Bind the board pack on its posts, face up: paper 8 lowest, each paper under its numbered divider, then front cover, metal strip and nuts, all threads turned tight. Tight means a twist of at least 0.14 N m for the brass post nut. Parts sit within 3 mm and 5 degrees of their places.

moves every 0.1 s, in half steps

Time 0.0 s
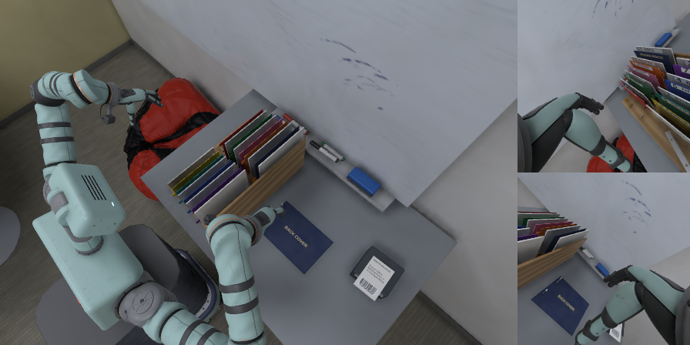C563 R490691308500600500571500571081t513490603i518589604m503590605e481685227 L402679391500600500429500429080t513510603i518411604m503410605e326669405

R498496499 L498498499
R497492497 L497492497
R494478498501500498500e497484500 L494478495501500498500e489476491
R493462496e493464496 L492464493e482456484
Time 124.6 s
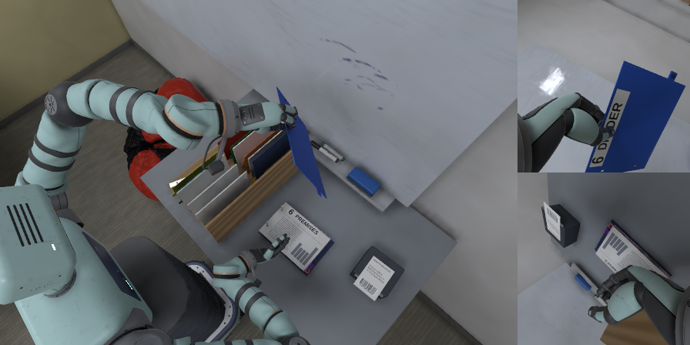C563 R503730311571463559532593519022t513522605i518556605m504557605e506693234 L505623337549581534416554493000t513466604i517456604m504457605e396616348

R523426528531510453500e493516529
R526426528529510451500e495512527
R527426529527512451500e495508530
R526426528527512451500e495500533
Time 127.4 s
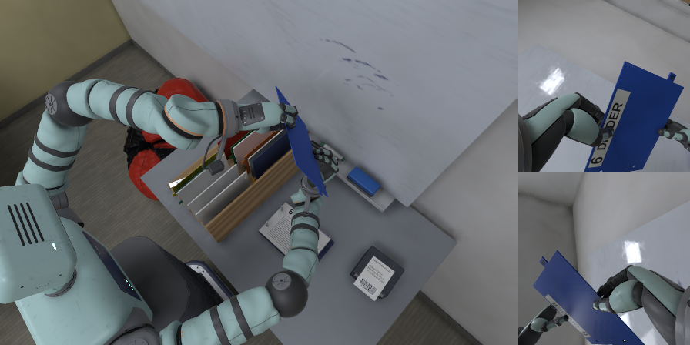C563 R520652335454412508587456521000t512533606i518546606m503545606e502672265 L505623337549580534416554493000t512466603i517456604m503457604e396616348

Rt500505499i500497500m500498499
Rt502517494i499494497m500495497
Rt503528487i499487493m501491495
Rt505534481i499481489m501487493
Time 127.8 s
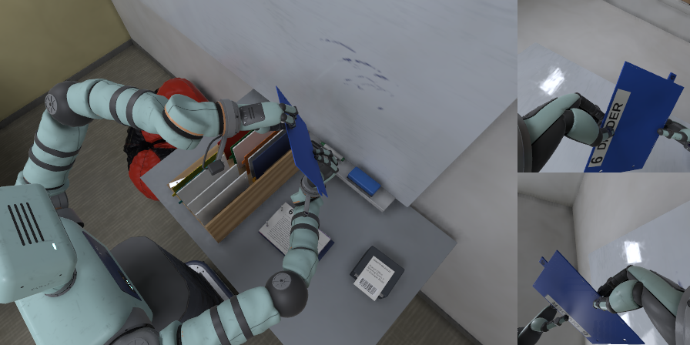C563 R520652335454412508587456521000t513536605i519545605m504545606e502672265 L505623337549580534416554493000t512466603i517456604m503457604e396616348

hold
Rt504532482 Lt500493498i500504499m500503499
Lt499500500i500501500m500501500
Lt500501500i500499500m500499500
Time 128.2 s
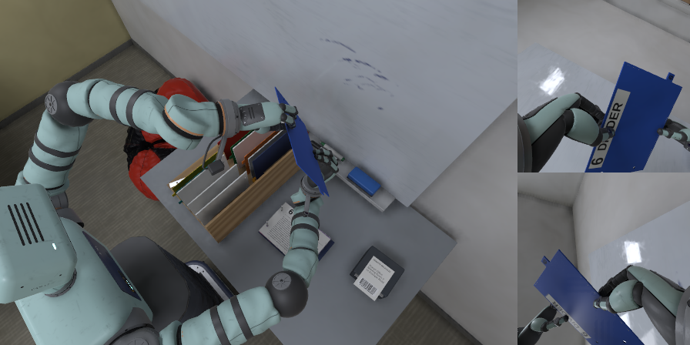C563 R520652335454412508587456521000t512536605i517544605m504545606e502672265 L505623337549580534416554493000t512467604i517455605m503457605e396616348

Lt500501500i500498500m500498500
Lt500501500i500498500m500497500
Lt500502500i500497500m500497500
Lt500505500i500495500m500493500
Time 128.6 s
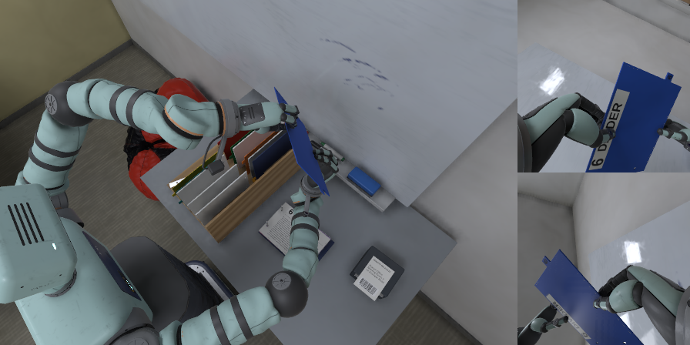C563 R520652335454412508587456521000t512536605i517544605m504544605e502672265 L505623337549580534416554493004t512469604i517452605m503453604e396616348

Lt500506500i500495500
Li501496500
Lt500502501m500498501
L491490498
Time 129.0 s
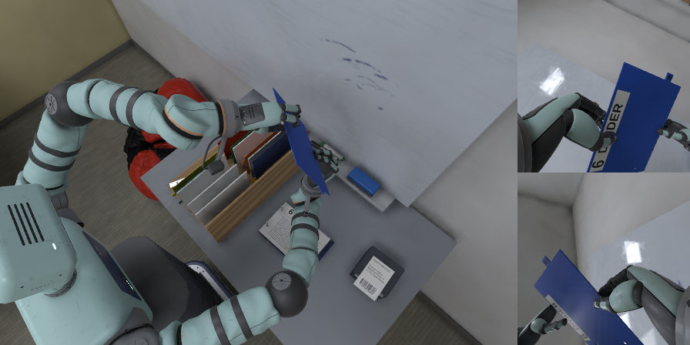C563 R520652335454412508587456521000t512536605i517544605m504544605e502672265 L505623337549581534416554493014t512474604i518448605m503448605e396616348

L484476491
R493504496499498504500 L474472490m500499500
R488520492497496516500e504506493 L464476498502504501500
R482544487495492530500e506516484 L463506521503512503500
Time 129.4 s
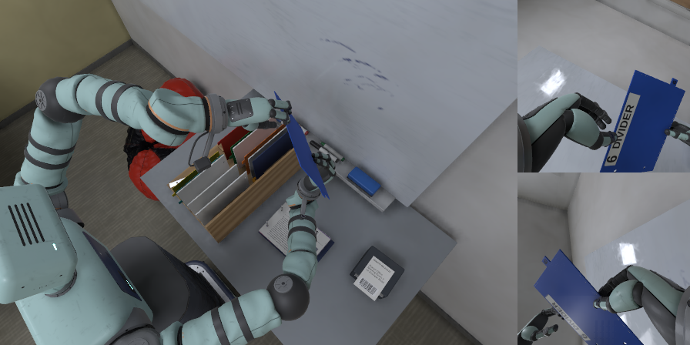C563 R520654334459409508589462523000t512536605i517544605m504544605e503672264 L501619336549581534416554494014t512474605i518448605m503447605e393614349

R476564485492490543500e510532474 L467550553502520504500
R475574483491488550500e509538471 L470582574502524507500
R473580482488488553500e508542470 L471596581502524507500
R472580478488488553500e505542470 L473598580502526507500
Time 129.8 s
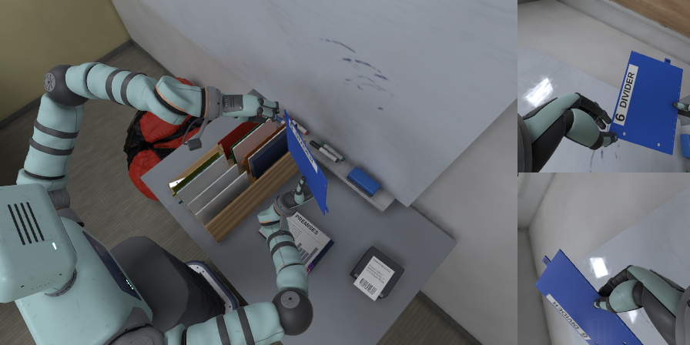C563 R515673330499401515594504533000t512536605i517544605m504544605e505680257 L494638353551582526414550511014t512474605i518448605m503447605e384623367

R471580475486488552500 L474596575505526507500
R473578473484488552500 L472598574505524507500
R474578475482488551500 L474598575505524507500
R476580476481488549500 L475600574505526507500
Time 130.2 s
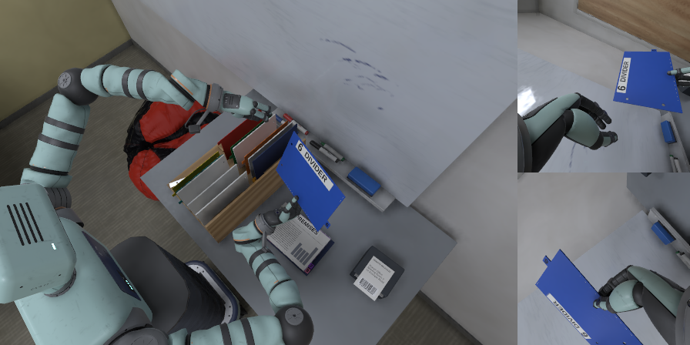C563 R511692325536412530580546538000t512536605i517544605m504544605e506688249 L489660369551584519416545530014t512474605i518448605m503447605e376639381

R476582476478488550500e502516473 L475600577506526505500
R479582476476488548500 L475600577506524505500
R479582476476488548500 L475600574506524505500
R479580476473486549500 L476600572507524504500
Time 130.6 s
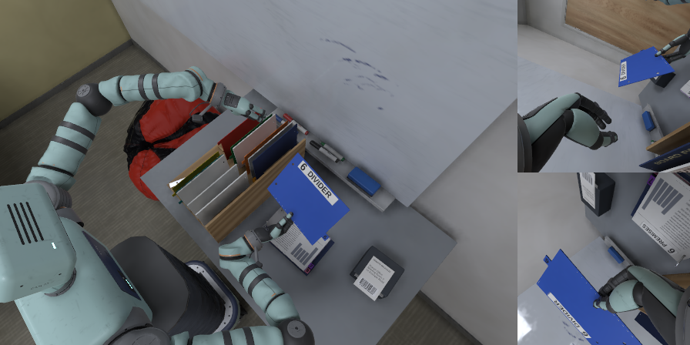C563 R507712320562438549553578533000t512536605i517545605m504544605e506692242 L484683386551585512421540547014t512474605i518448605m503447605e371660388

R479582476470486546500e507486477 L478602571506524502500
R480582474469488545500e506478484 L476602570507524504500
R481582476466488545500e508474485 L476602570509524502500
R481582476466488545500e508472488 L480598562507522501500
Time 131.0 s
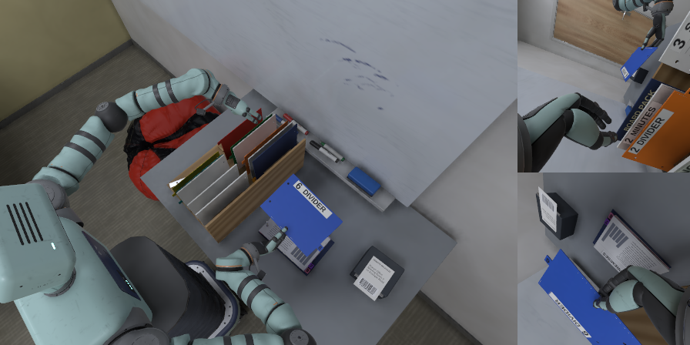C563 R503733316571476566519597515000t512536605i516545605m504544605e507688238 L479707402551586507431537562014t512474605i518448605m503447605e374680388

R484582478466488542500 L483590549506516502500
R487578481471490533500 L488570532506510502500
R491568486480494523500 L494546513
R494554492488496514500 L497524500502500501500
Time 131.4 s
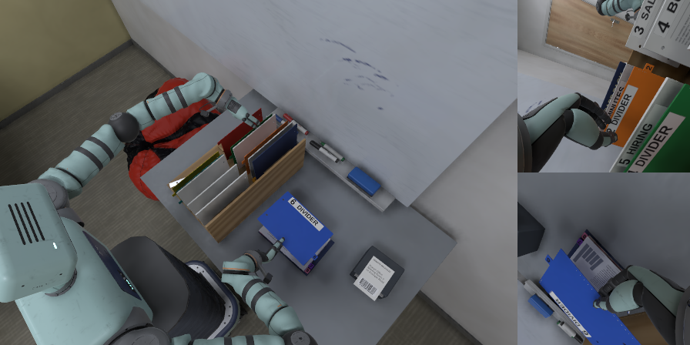C563 R500751312569505572497600497000t513536605i516545605m504544605e508686236 L477721408551586505435535568014t512474605i518448605m503447605e380688384

R497536497 L497506497
R498520499
hold
R498498499
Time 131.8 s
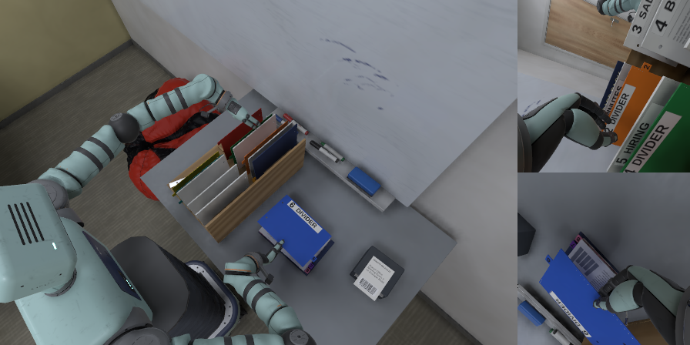C563 R500755312568506573496600496000t513536605i516545605m504544605e507689237 L477722408551586505435534568014t512474605i518448605m503447605e380689384

hold
hold
hold
hold
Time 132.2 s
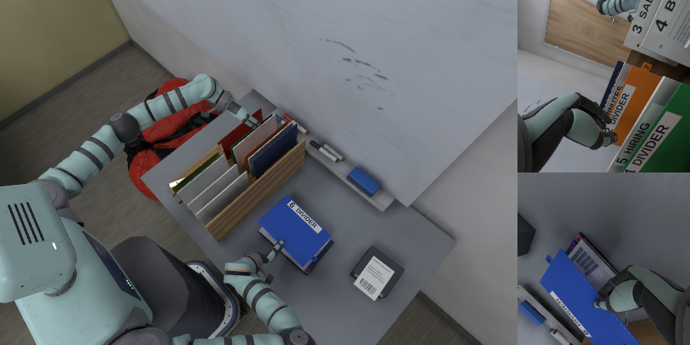C563 R500755312568506573495600495000t513536605i516545605m504544605e507689237 L477722408551586506435534568014t512474605i518448605m503447605e380689384

L500496497
hold
hold
hold
R498500499500498497500 L500510494
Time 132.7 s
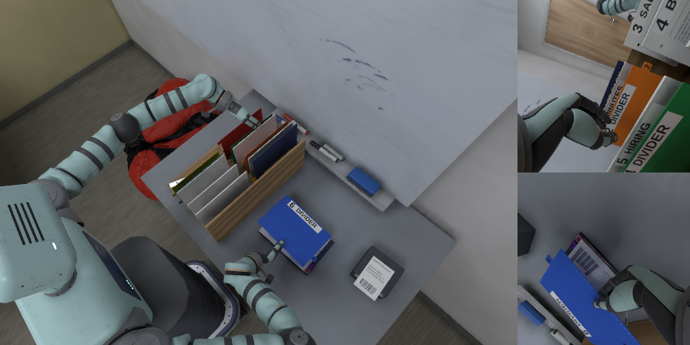C563 R500755312568506573496600495000t513536605i516545605m504544605e507689237 L477722408551586506435534568014t512474605i518448605m503447605e381688384

R500502497500498494500 L501524493
R500504497499498492500 L502530491
R501506496501496487500 L502532491
R501506496499496486500t503532482i499481490m501489494 L502530491
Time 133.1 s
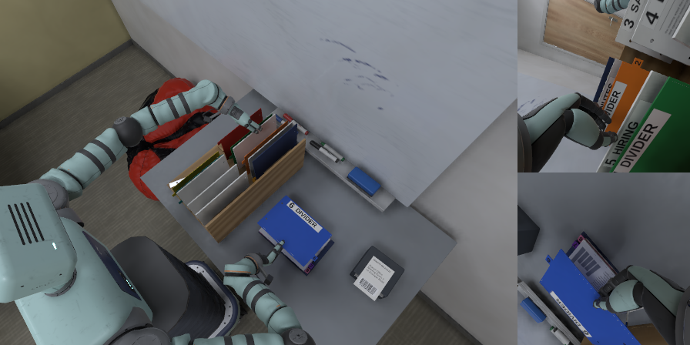C563 R501757312567502574502600495000t513536605i516545605m504544605e507691237 L478729407551586505435534568014t512474605i518448605m503447605e382692382

R501506496499496486500 L501524493
R501504496499498489500 L498520496
R500502497499498492500i498483491m497487493 L498516496
hold
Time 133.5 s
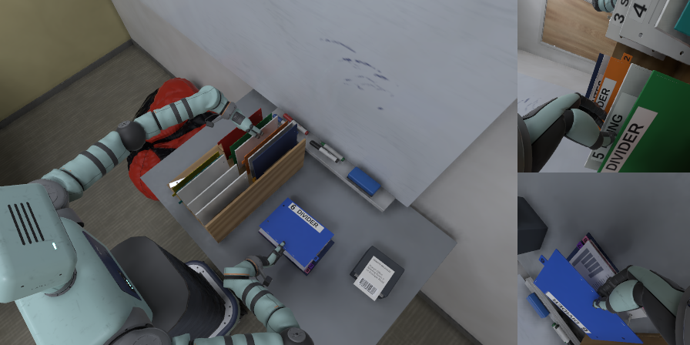C563 R501758312565497576511599494000t513536605i519544605m507544606e506693238 L479734406551586505435534568014t512474605i518448605m503447605e384695381

L497498497
L497496497
Lt500493500i500503501m500505500
hold
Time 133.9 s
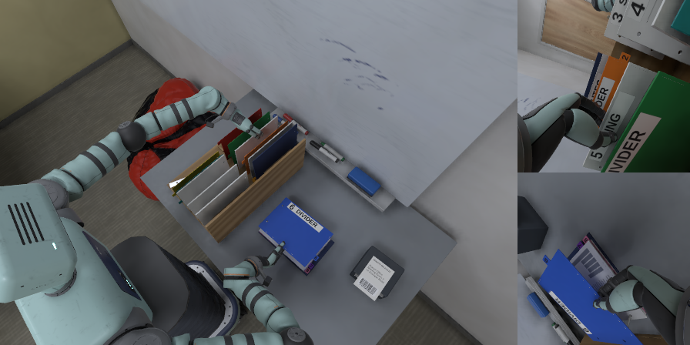C563 R501758312565497576511599494000t513536605i517544605m505544606e506694238 L479735406551586506435534568014t512474605i518448605m503447605e384695381

Lt500493499i500505500m500505500
Lt500493500i500507500m500505500
Lt500499500i500506500m500503500
Lt500498499i500505499m500502499
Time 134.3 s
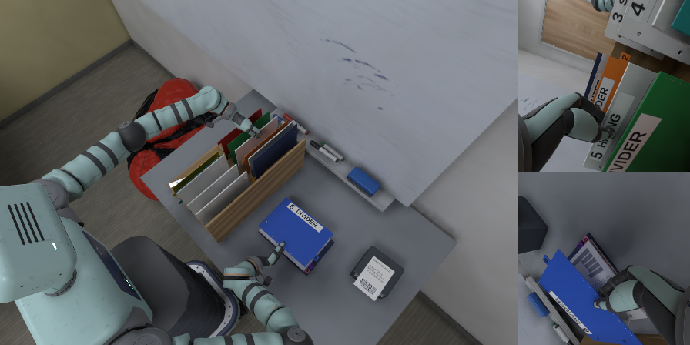C563 R501758312565497576511599494000t513536605i517544605m505544606e506693238 L479734406551586506435534568003t512468606i518454606m503452606e384695381

Lt501491496i499505497m501503498
Lt502483493i499507496m501505497
Lt503479491i499509495m500506497
Lt503481493i499510496
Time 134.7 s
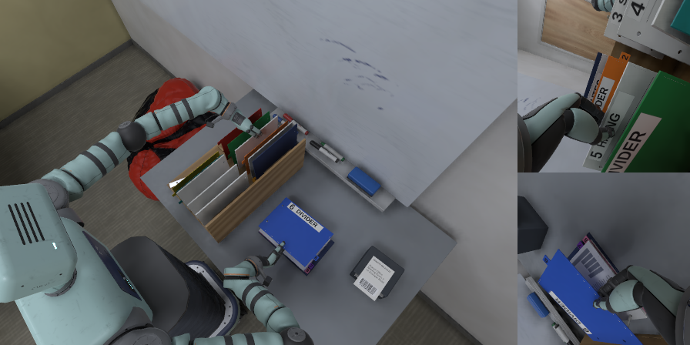C563 R501758312565497576511599494000t513536605i517544605m505544606e506693238 L479735407551586506435534568000t512466604i518455605m503452605e384695381

Lt503482493m500507497
hold
hold
hold
Rt504532482i499482490
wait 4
R500498497
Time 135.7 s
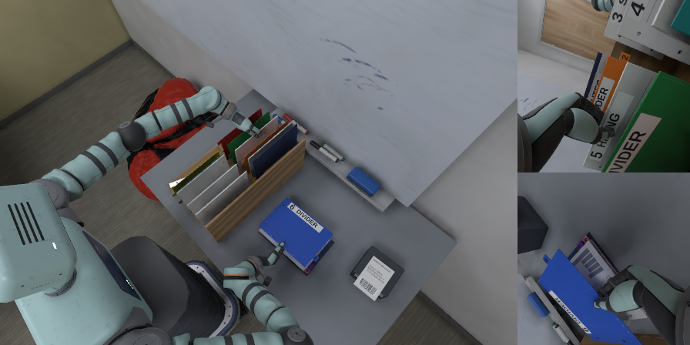C563 R501758312565497576511599494000t513536605i517544605m505544606e506693238 L479735407551586506435534568000t512466604i517455605m503452606e384695381

R501498498
hold
hold
hold
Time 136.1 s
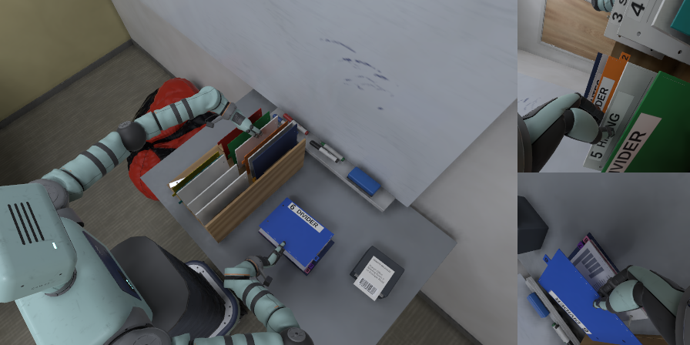C563 R502758312565497576511599494000t513536605i517544605m505544606e506693238 L479735407551586506435534568000t512466604i517455605m503452606e384695381

R498496496502500501500 L498480496506500505500
R498496496504498501500 L500462494515500513500
R498498499506498502500 L501440493521500521500
R498498499504498501500 L502418491526500525500
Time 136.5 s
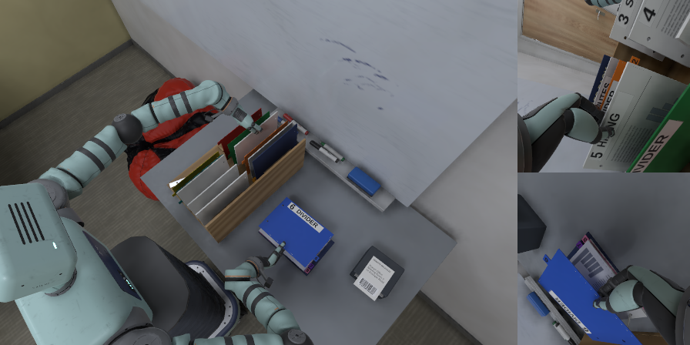C563 R502758312564496576510599497000t513536605i517544605m505544606e506693237 L479725406540590517432517571000t512466604i517454605m503453605e383688383

R498502499503498500500 L501400493524500524500
R498506499 L500388494520500520500
R498504499 L498386496511500512500
R498502499e501496508 L497390497505500504500
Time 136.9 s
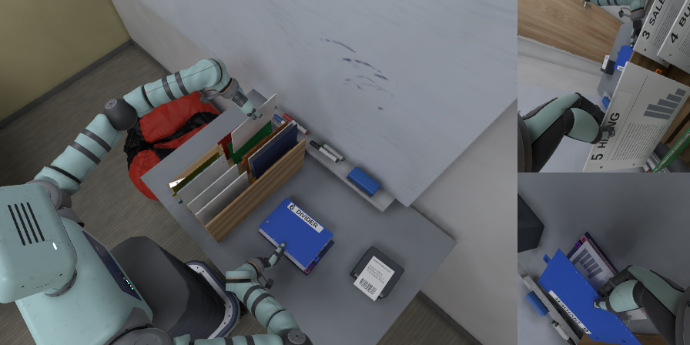C563 R502760311564495577510600498000t513536605i517544605m505544606e506694237 L479702406529592528430500572000t513466604i517454605m503454605e386671384

L496412499
R497500500 L496436499
L497466497
R497500500
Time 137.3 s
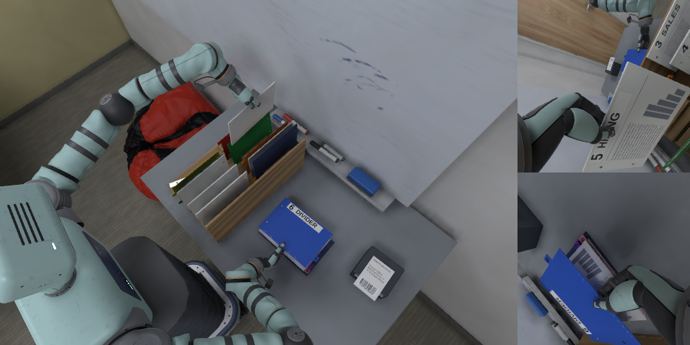C563 R501760312564495577510600498000t513536605i517544605m505544605e506694238 L479691406529592528430500572000t513466604i517454605m503454605e387664383

R497500497 L498496499
R498500496
R500500497t505532482
R501500498
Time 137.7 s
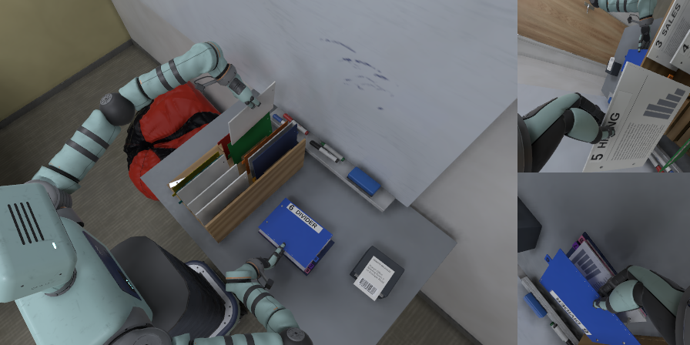C563 R502761311564495577510600498000t513536605i517544605m505544605e506695238 L479691406529592528430500572000t513466604i517454605m503454605e387664383

R500500500
R499500502
Lt501483492
R497498497
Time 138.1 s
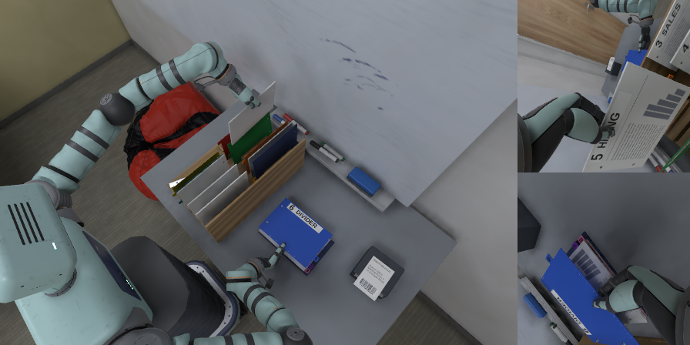C563 R502762312564495577510600498000t513536605i517544605m505544605e506695238 L479691406529591528430500572000t513466604i517454605m503454605e387664383

hold
hold
hold
R498502499500500497500 L503476481497494497500e498486499
R498508499498500496500 L510452461492486493500e490474502
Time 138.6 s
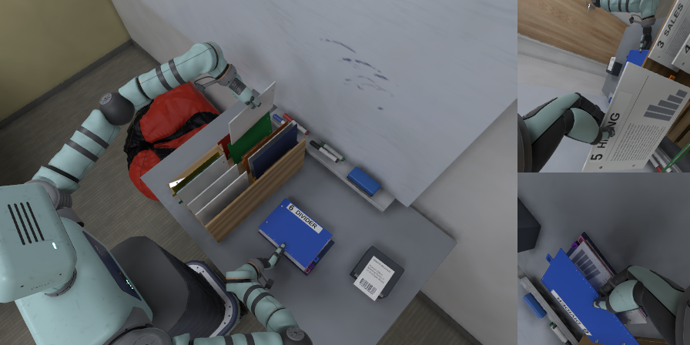C563 R502762312564495577511599498000t513536605i517544605m505544605e506695238 L480689405529592528429501571000t513466604i517454605m503454605e387663383

R497506497498502496500 L517430441487476491500
R496502499498502496500 L525412423484470488500
R496500499 L528404416482466484500
R497500497496500499500 L528404413483464483500
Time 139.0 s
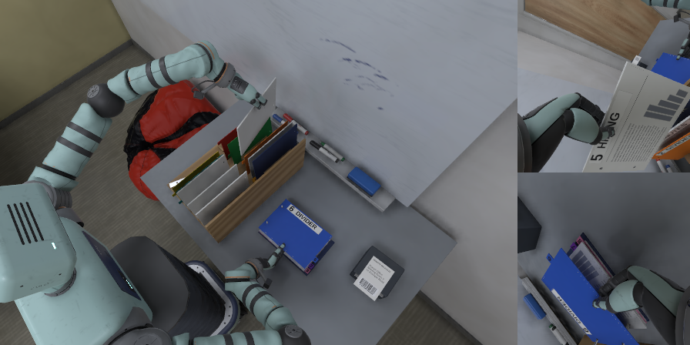C563 R501764311564494576513599496000t513536605i517544605m505544605e505697239 L486672389532592524416515553000t513466604i517454605m503454605e384653383

R498502499477506496500 L530404412485464481500
R499506502457512497500 L530406412483466480500e509432471
R499506502454514510500 L528410410484464478500
R499504502460514524500 L529410409487462478500
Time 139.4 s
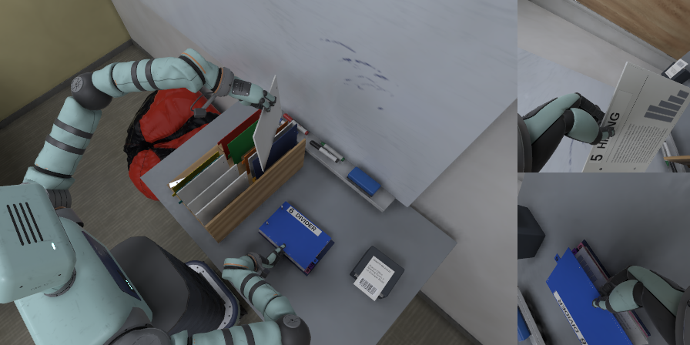C563 R501766312569514571510595471000t514536605i517545605m505542605e504695245 L493652370538589523409532525000t513466604i517454605m503454605e385638376

R499502502467514535500 L530412404489462477500
R500500500472514542500t502532481m499490494 L533414401490462475500
R502500501477510544500 L533416401490462475500
R503500500485508545500t501525488i499485493m499491495 L530422404493462475500t500483493m500505498
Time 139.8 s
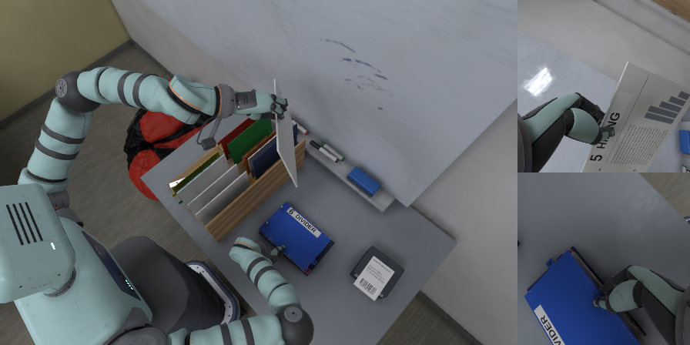C563 R501768312565549558480585451000t515537604i517547605m506544606e506687249 L501633349546584529413549496000t512466604i517454605m503454605e392623361

R503496500490506539500t500508497i500494498m498495498 L523438425496470478500
R504494501494504532500t500498500i499499499m499498499 L515454447498478485500
R501494498498502527500t500498500i499500499m499499499 L505476473498488493500
R497494497502502523500t500498500i499501499m500500498
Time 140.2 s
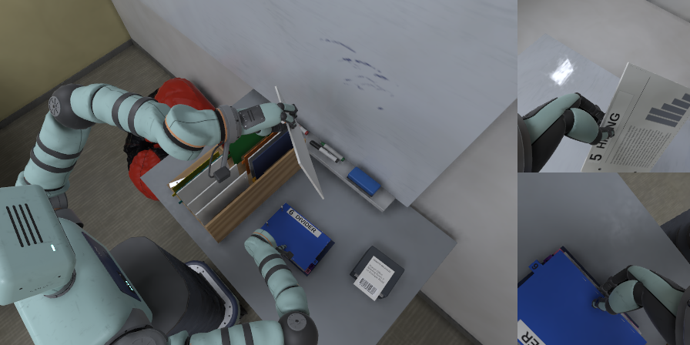C563 R502769312554565554460575448000t514535605i518548606m506546607e507683245 L505623337549579536421558480000t512466604i517455605m503453605e398617347

R491498492t500498500i499502500m500500499 L495496503500500497500
R486500485502500501500t500494500i499505500m500504499
R480500477508500494500t499492499i500507500m499506499
R474498472512500489500t499496499i500502500m499503499
